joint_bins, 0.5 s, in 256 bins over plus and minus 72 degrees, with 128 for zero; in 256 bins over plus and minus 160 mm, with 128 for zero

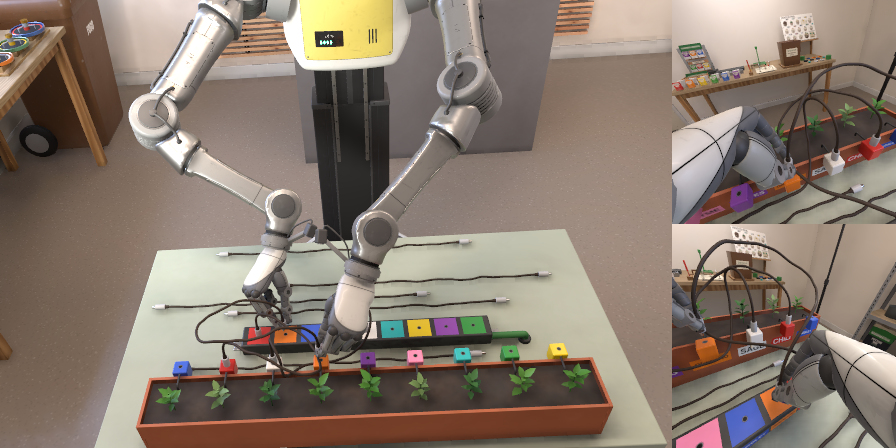R joints 53 42 -89 94 11 -72 151, 703 -172 76, 37 28 -89, 65 -76 3, 1, tips 16 37 136, 17 60 137, 7 48 67, -11 46 60. L joints 77 16 -102 54 48 -21 101, 826 -83 144, 2 -46 -89, -100 0 -2, 1, tips 16 -38 134, 17 -62 134, 7 -48 67, -11 -47 60. Torso joints 803. Base. Camera 1483 -14 995, -76 -3 -65, 1 100 -6

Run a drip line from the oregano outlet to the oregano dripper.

125 127 129 126 124 131 131 0 128 128 128 128 128 128 128 128 128 128 128 128 126 127 128 126 126 129 128 0 128 128 128 128 128 128 128 128 128 128 128 128 128 128 128 128
